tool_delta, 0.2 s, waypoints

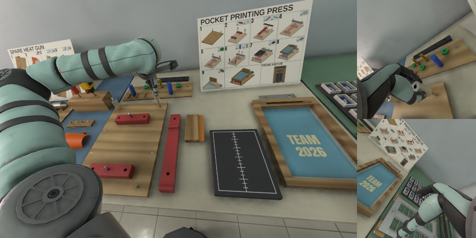R 461 168 90, 0 100 0, 26 0 96, 81, tips 13 -10 103, 18 89 104, 3 90 105. L -143 301 451, -2 100 1, 42 1 -91, 17, tips 13 -23 104, 20 -53 105, 5 -53 105. Base. Head 36 35. Camera 1253, -11 72 68, 99 15 0

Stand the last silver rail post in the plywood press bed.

R500500500500500500500t500500500i500500500m500500500 L500500519500500500485t501491498i499504499m500504498 B500500500
